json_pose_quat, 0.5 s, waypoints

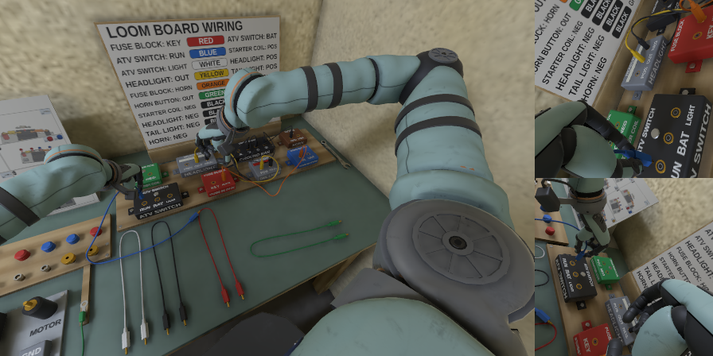R 460 -197 203, 0 0 -100, 94 35 0, 13, tips 15 22 90, 14 57 91, 6 37 62. L 582 -22 91, 7 8 -99, -77 64 -1, 0, tips 12 -30 104, 13 -48 105, 6 -37 54. Base. Head -38 43. Camera 105 -52 547, 51 -45 -73, -61 -79 6
{"right": {"position": [0.460, -0.197, 0.203], "rotation": [0.001, 0.570, 0.821, 0.001], "gripper": 0.013, "thumb": [0.015, 0.022, 0.090], "index": [0.014, 0.057, 0.091], "middle": [0.006, 0.037, 0.062]}, "left": {"position": [0.582, -0.022, 0.091], "rotation": [0.050, -0.424, 0.904, 0.020], "gripper": 0.000, "thumb": [0.012, -0.030, 0.104], "index": [0.013, -0.048, 0.105], "middle": [0.006, -0.037, 0.054]}, "base": [0.000, 0.000, 0.000], "head": [-0.662, 0.751]}

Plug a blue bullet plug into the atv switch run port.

{"right": {"thumb": [0.015, 0.021, 0.090], "middle": [0.006, 0.037, 0.061]}, "left": {"position": [0.582, -0.020, 0.079], "thumb": [0.014, -0.043, 0.100], "index": [0.015, -0.036, 0.101], "middle": [0.005, -0.037, 0.054]}, "head": [-0.661, 0.751]}
